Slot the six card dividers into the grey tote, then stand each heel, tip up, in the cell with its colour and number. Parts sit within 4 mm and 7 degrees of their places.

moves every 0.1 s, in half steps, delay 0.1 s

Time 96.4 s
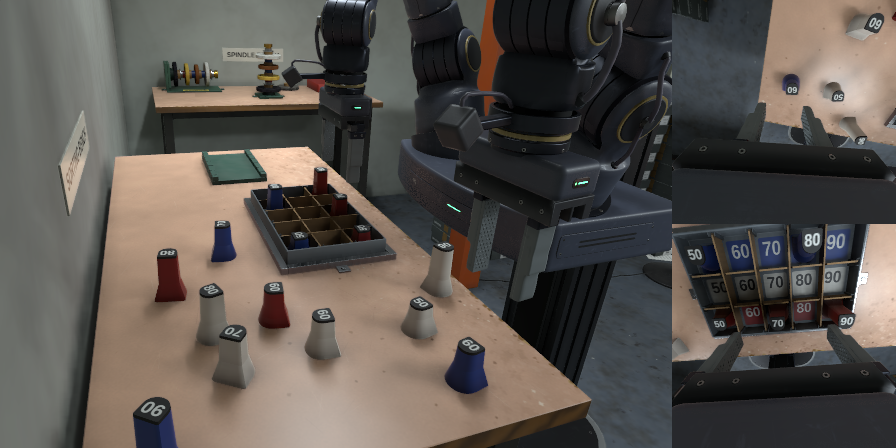C524 R510564454499600500465499594110e527448502 L546561351500600501452499588042e593446384

R463434606 L491576514497488501500
R459446619 L495548509
R460458622 L499522504500498500500
R458472621 L501508503
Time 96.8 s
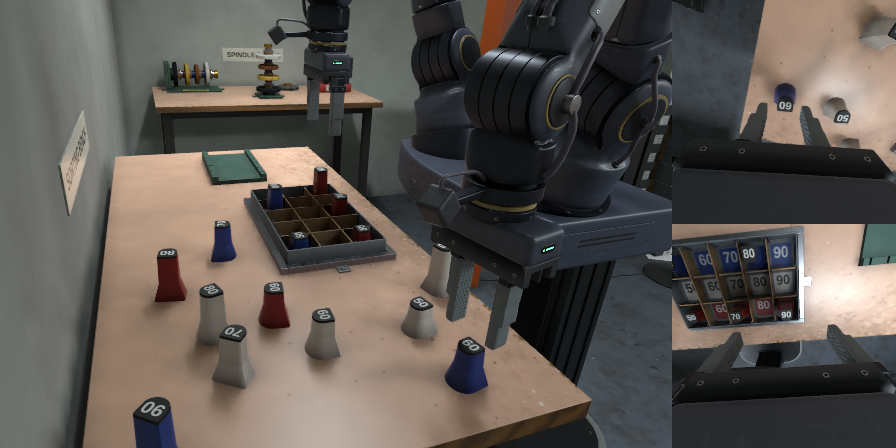C524 R502551477499600500465500594110e538445525 L544575353500600500446500584042e580451380

R456486620
R456494622
R456498620
R456500622500502500500
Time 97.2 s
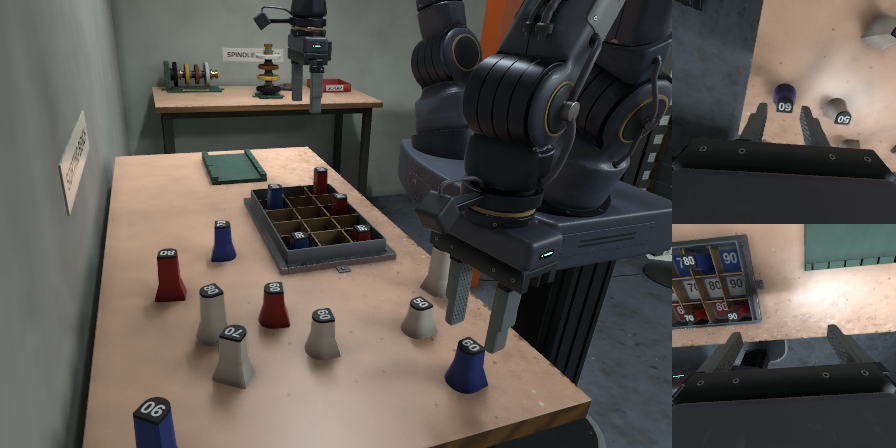C524 R492548502500600500465500594110e547445535 L544575353500600500446500584042e579451379

R456500620
R461500611502500501500
R466500596
R477500566
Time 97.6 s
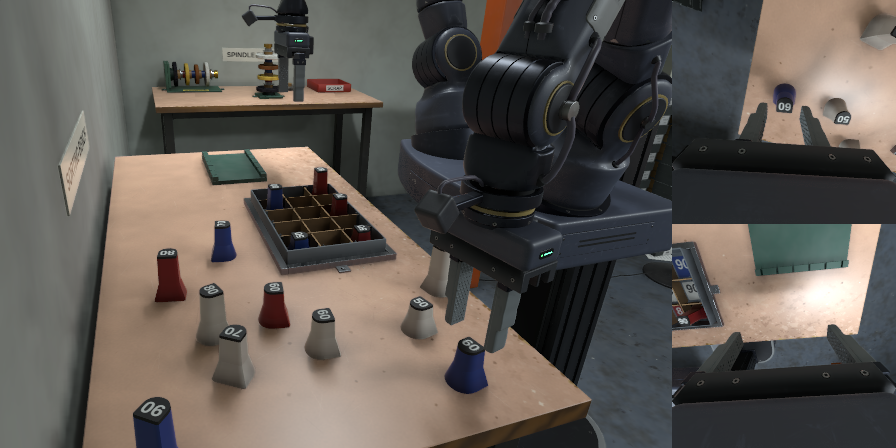C524 R483548527500600499466501594110e548445537 L544575353500600500446500584042e579451379

R489500536
R498500514
hold
hold
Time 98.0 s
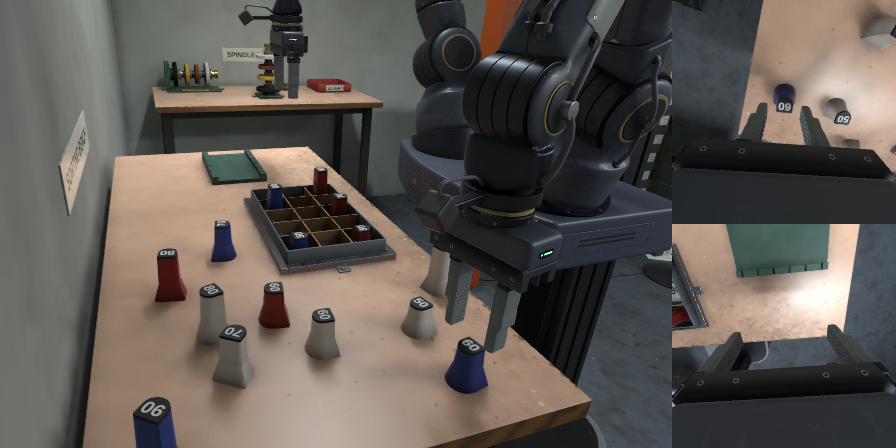C524 R481548534500600500466500594110e546445537 L544575353500600500446500584042e579451379

L499508502
R500498500 L499518502499500502500
L501526503
L501528503
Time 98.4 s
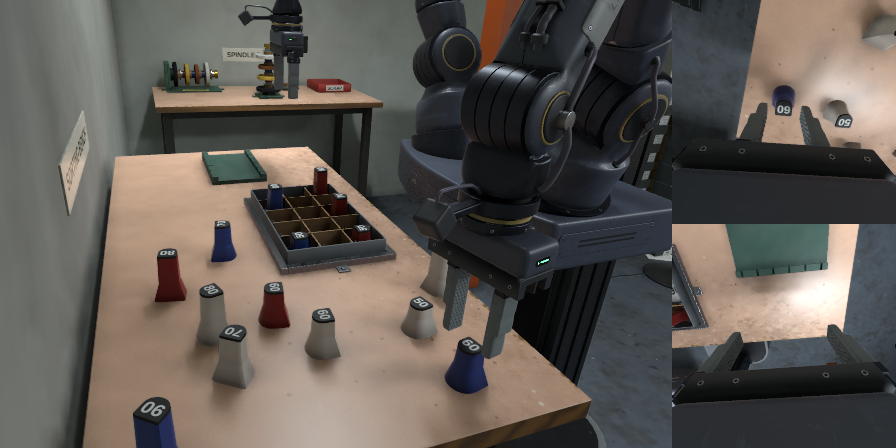C524 R480548534500600500466500594110e545445537 L544579353500600500446500584042e576453378

L502522501
L500514500500500500460
L502506501500500500460
L502502501500500500460
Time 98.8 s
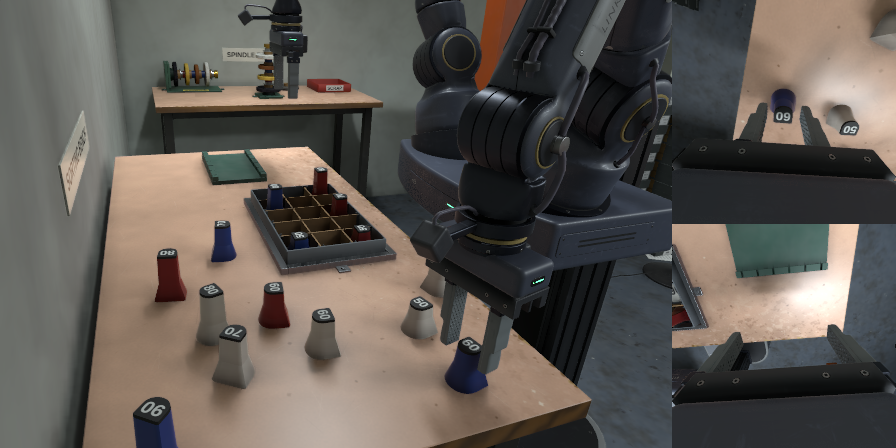C524 R480548534500600500466500594110e545445537 L544582353500600500446500584042e574455376

hold
L500498500500500500462
hold
hold
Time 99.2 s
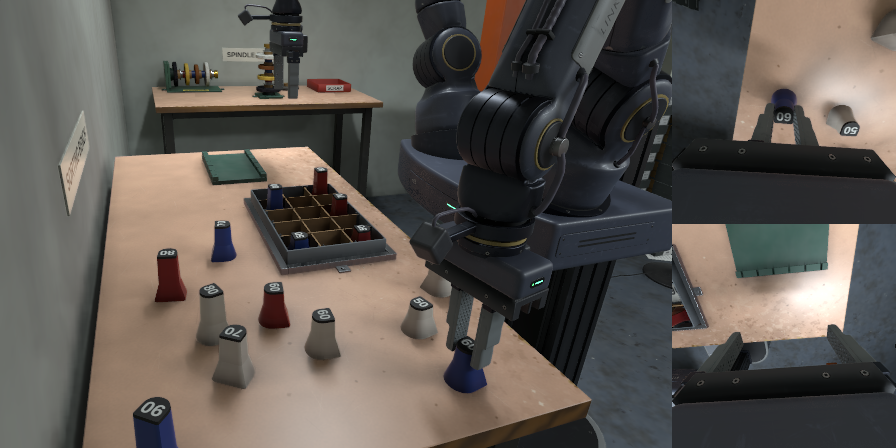C524 R481548534500600500466500594110e546445537 L544582353500600500446500584024e573455376

L502496501
L502490501
L502478501
L499466504500504500500
L491454514500518500500
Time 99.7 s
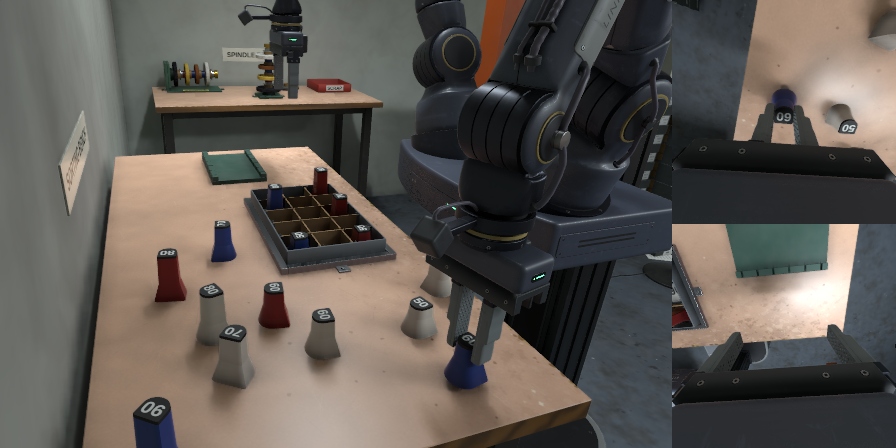C524 R480548534500600500466500594110e546445537 L544580353500600500446500584023e575454377

L483452528500536500500
L471460547500558500500
L463472560500574500500
L458484568500584500500
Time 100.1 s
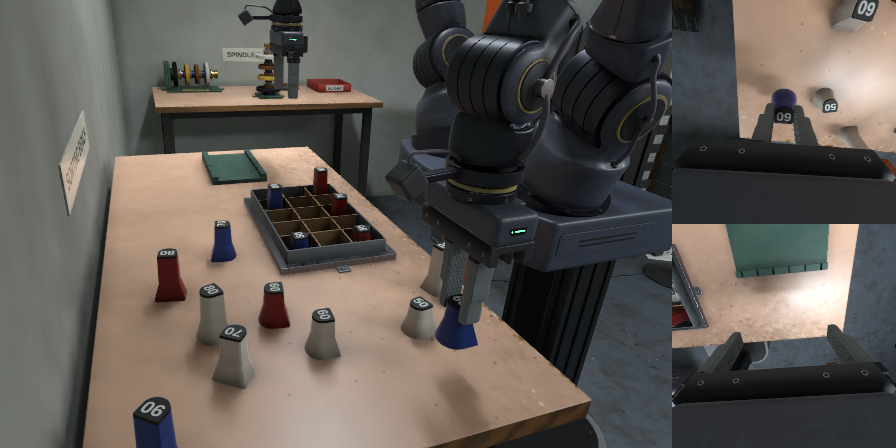C524 R481548534500600500466500594110e545445537 L540571359500600500469500595023e581450381

L457494570500586500500
L458498568500584500500
L456498568502584501500
L456498568502586501500
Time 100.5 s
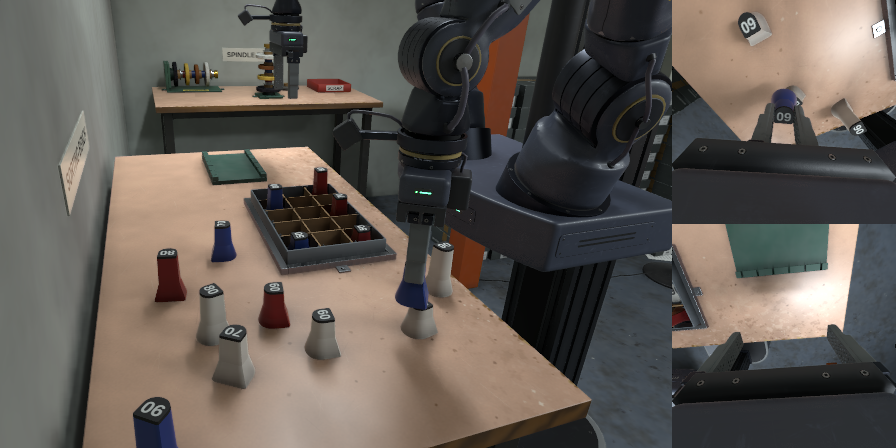C524 R480548534500600500466500594110e545445537 L530569374500600499531500595023e579449383

L458500568500586500500
L458498568500586500500e463508511
L456498568502584501500
L456498568502584501500
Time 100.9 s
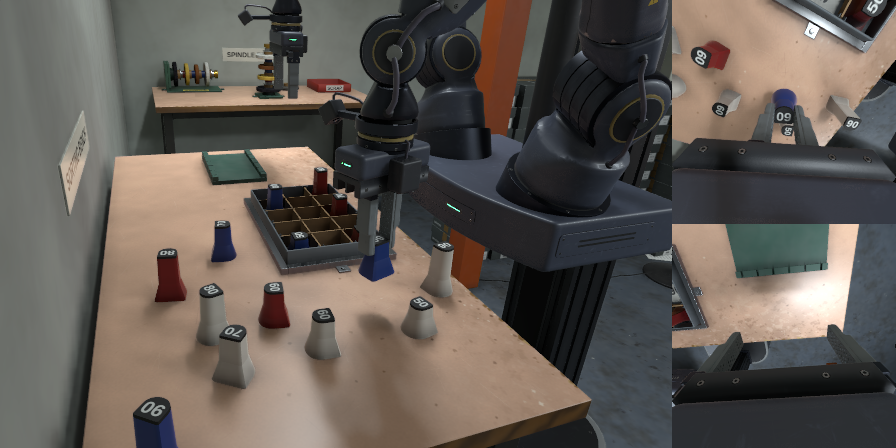C524 R480548534500600500466500594110e546445537 L520569388501600499582500557023e571451384

L456500566499586502500
L458500568499586502500
L458498568502584501500
L456498566502584501500
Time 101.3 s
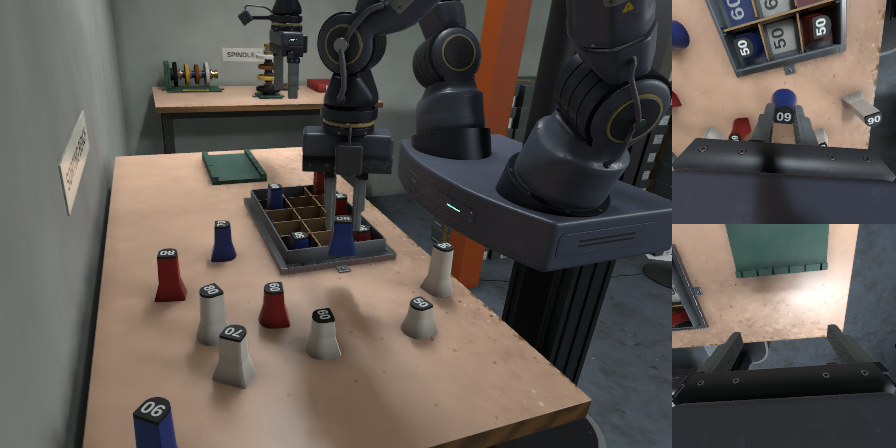C524 R480548534500600500466500594110e546445537 L510569403500600499600500495023e562455386

L456498566500586500500
L458498568500586500500
L458498567502584501500
L459502563502578501500
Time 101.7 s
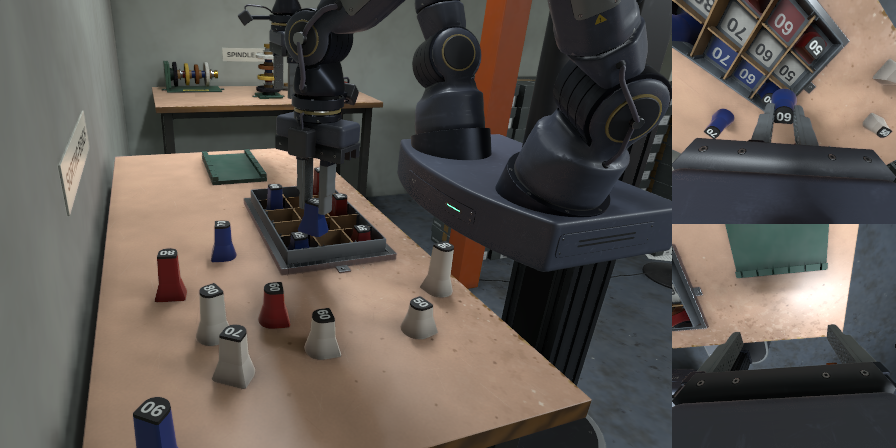C524 R480548534500600500466500594110e546445537 L501569418501600500578499437023e552460387

L467506553500566500500
L479512535499546502500
L490516518501524503500
L498510506502510501500
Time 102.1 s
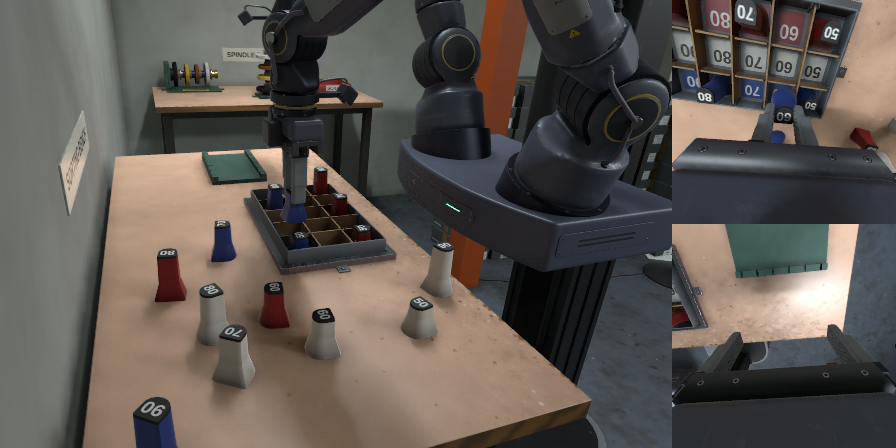C524 R480548534500600500466500594110e546445537 L493571429500600499538499408023e543467390

hold
hold
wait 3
L503498497
hold
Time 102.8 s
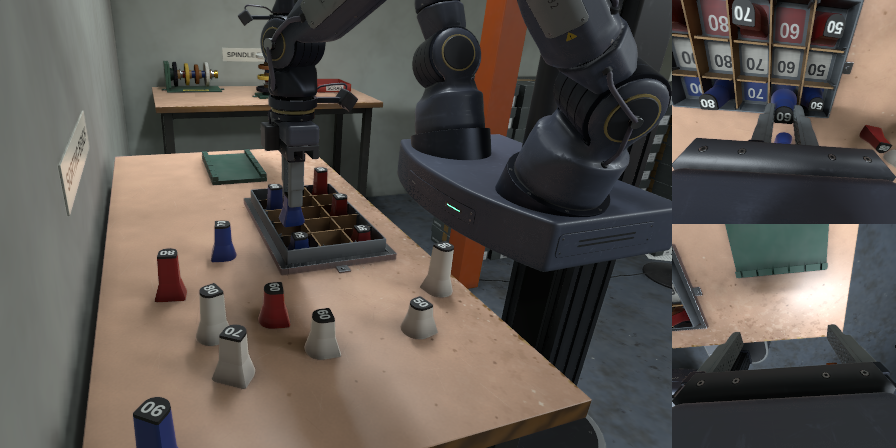C524 R480548534500600500466500594110e546445537 L492572430500600500534500406023e542468390

hold
hold
L500504500
L498512499499500502500
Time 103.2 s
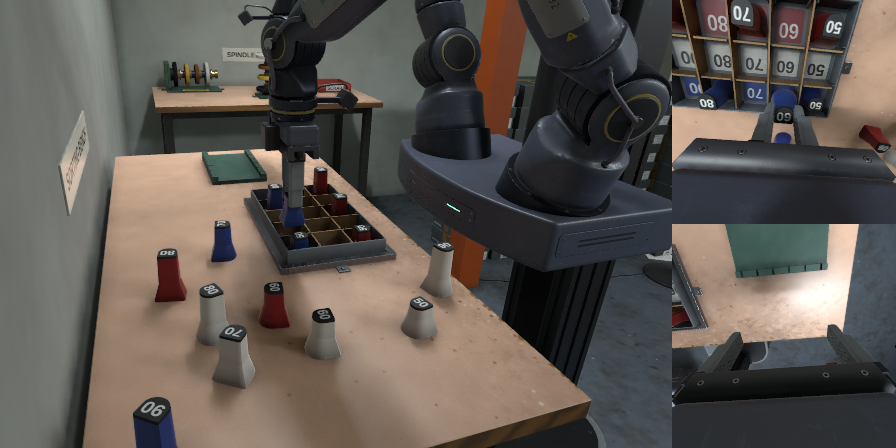C524 R480548534500600500466500594110e546445537 L493572430500600500534500406023e542468389

L501522498
L503528499
L500532500
L502530501
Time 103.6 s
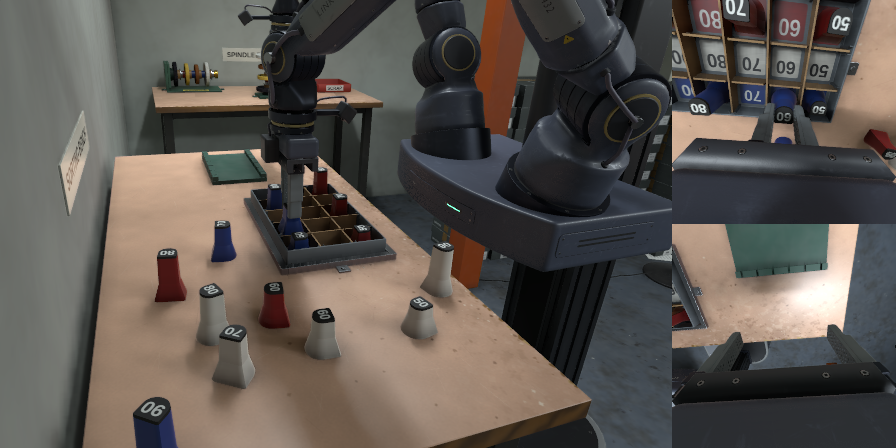C524 R480548534500600500466500594110e546445537 L492577430500600500534500406023e540470390

L503522499
L503512499500500500510
hold
hold
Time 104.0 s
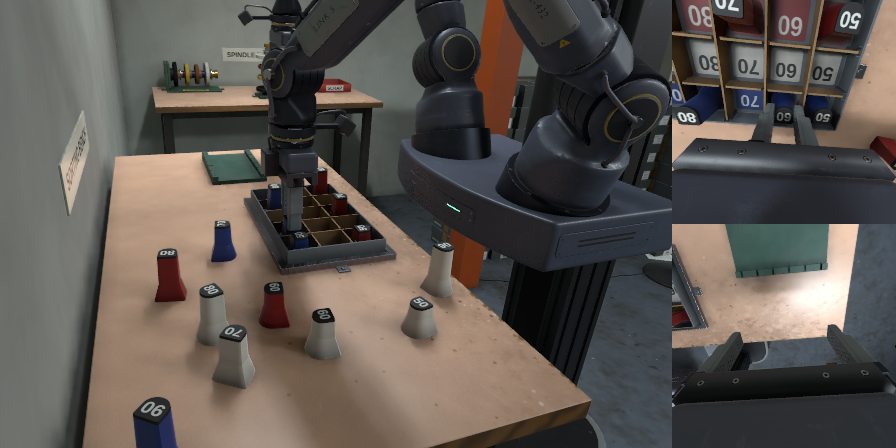C524 R480548534500600500466500594110e546445537 L492582430500600500534500406023e537472390

hold
hold
hold
hold
L503490499
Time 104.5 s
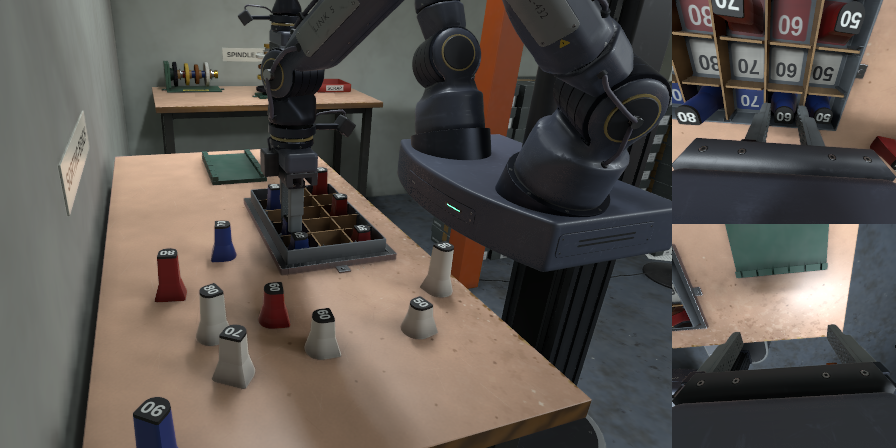C524 R480548534500600500466500594110e546445537 L492582430500600500534500406033e537472390

L503480499
L501462498
L497450495500496500509
L486458483500482500500
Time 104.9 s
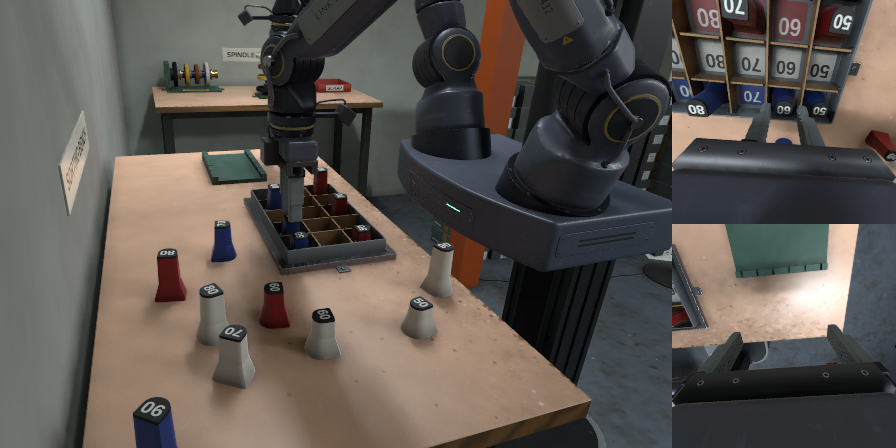C524 R480548534500600500466500594110e546445537 L492576429500600500535500406033e539470390

L471476466500466500500
L451490443500444500500
L435496427500428500500
L428498417500418500500
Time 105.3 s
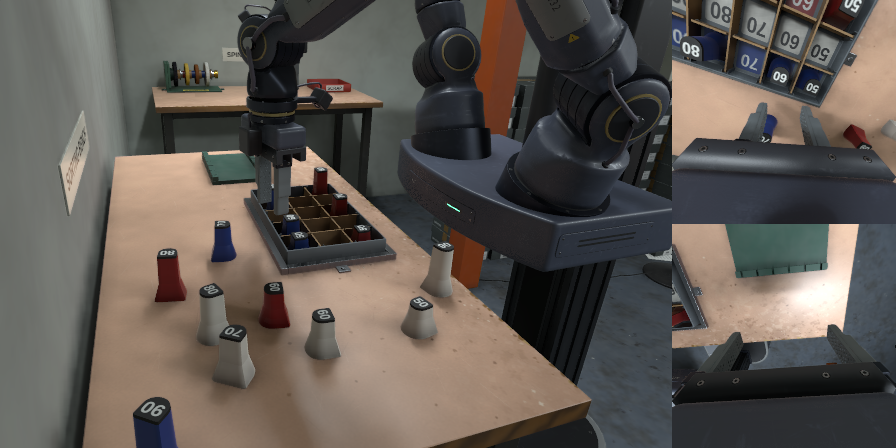C524 R480548534500600500466500594110e546445537 L484572420500600500563500422042e541469388

L428498417500418500500
L424498414499414502500
L429500419499418502500
L433500425500424500500
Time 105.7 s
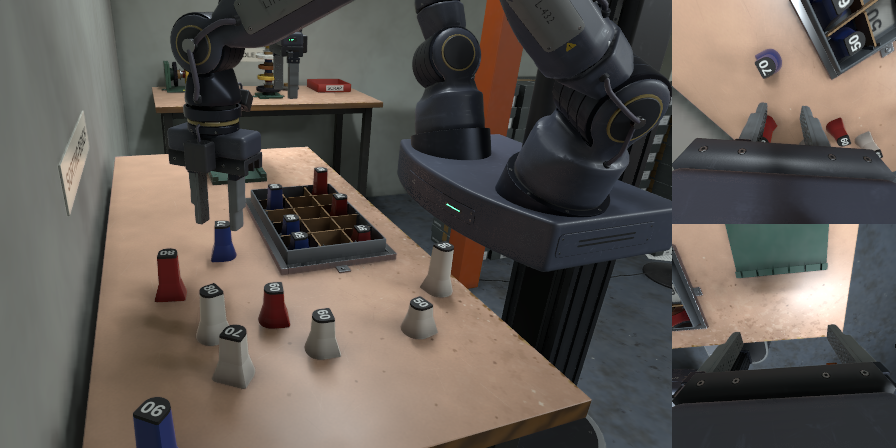C524 R480548534500600500466500594110e546445537 L468571402500600500596500473042e536475387

L443498434500434500500
L461498456499456502500
L481498479499478502500
L494498492
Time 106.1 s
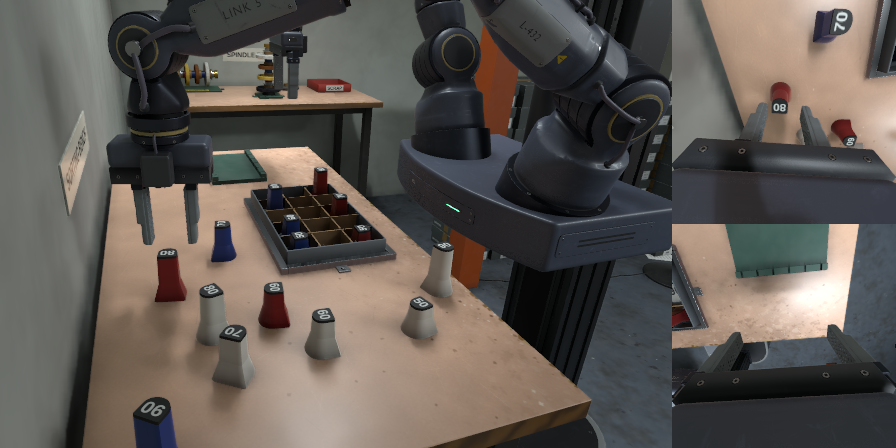C524 R480548534500600500466500594110e546445537 L457571390500600500599500516042e530485388

hold
hold
hold
L502508501500500500500
L499518502498498499500
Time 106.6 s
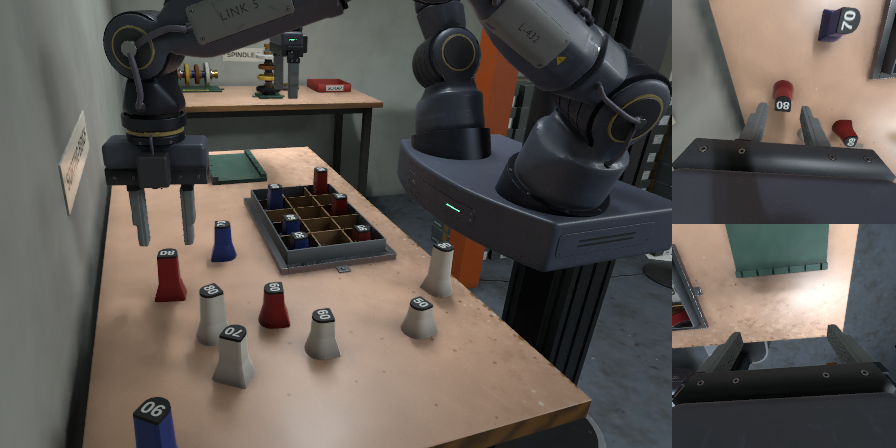C524 R480548534500600500466500594110e546445537 L456571390500600500599500516042e530485388

L499526502
L501528503
L503522499
L503514499500498500460
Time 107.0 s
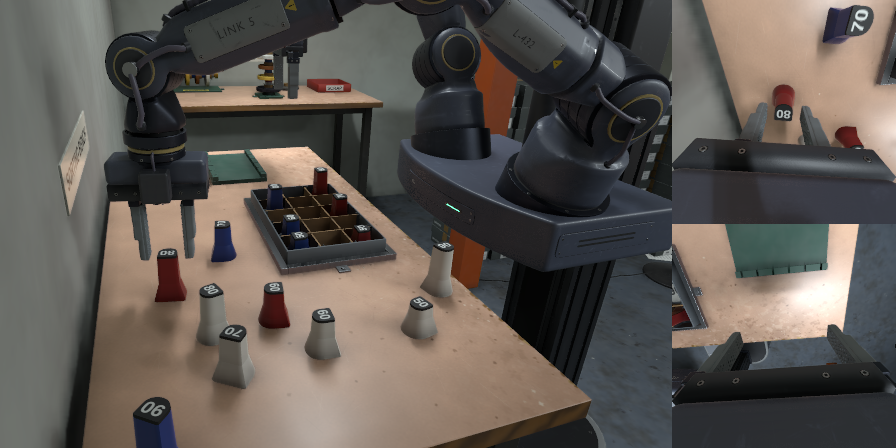C524 R480548534500600500466500594110e546445537 L456577390500600499598500517042e528488388

L502506501500500500460
L502500501500500500460
L503498499499500502461
L503498499
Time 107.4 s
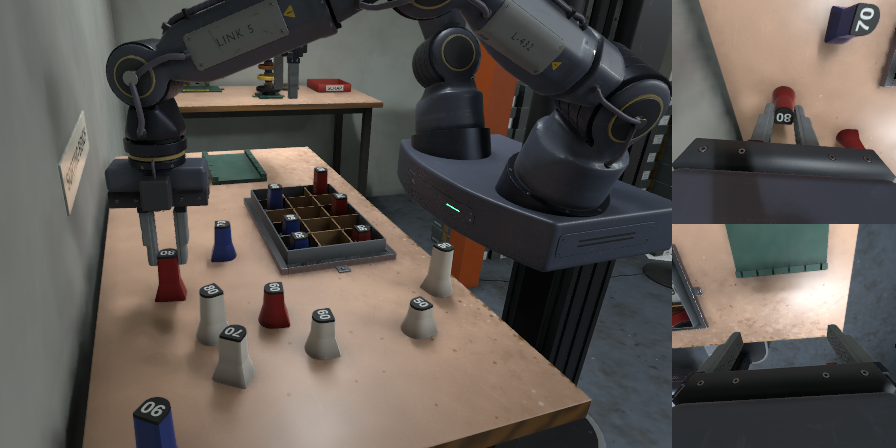C524 R480548534500600500466500594110e546445537 L456579390500600499598500518023e528489388

hold
hold
L502492501
L502480501
L508456507502504501500
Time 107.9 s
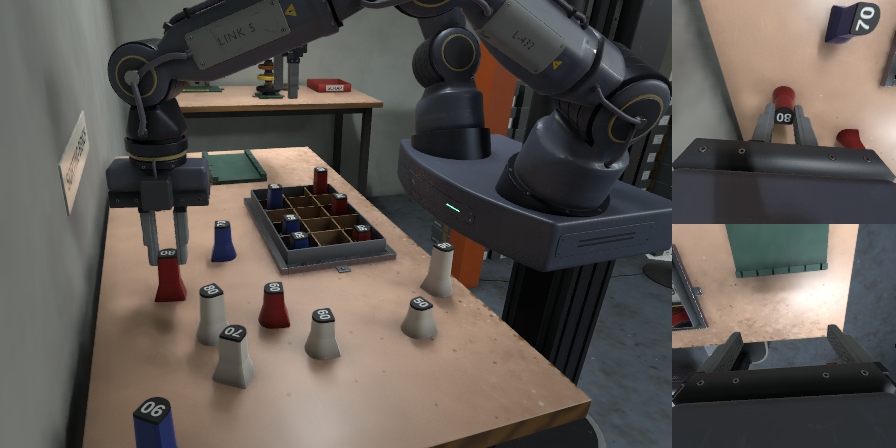C524 R480548534500600500466500594110e546445537 L456578390500600499598500518023e528488388

L516436517502510501500
L534430544500524500500
L553438571501540498500
L568458590501552498500
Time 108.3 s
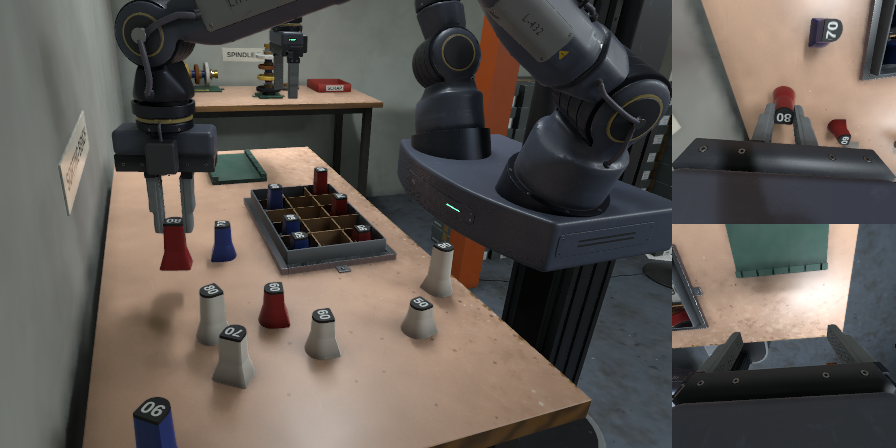C524 R480548534500600500466500594110e546445537 L459567395500600500600500509023e533480389

L575482601500556500500
L579494604500558500500
L577496602501558498500
L579498604501558498500
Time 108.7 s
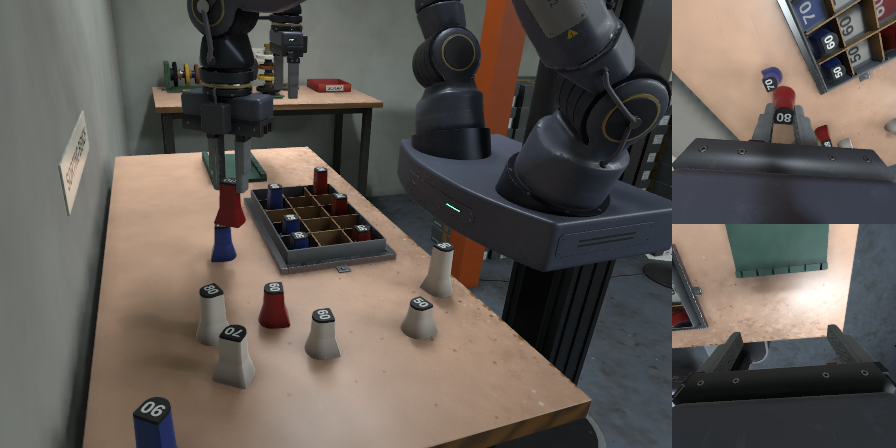C524 R480548534500600500466500594110e546445537 L474561416500600499595500469023e541468392

L579500604500558500500
L575498601500556500500
L577498602501556498500
L576498599501556498500
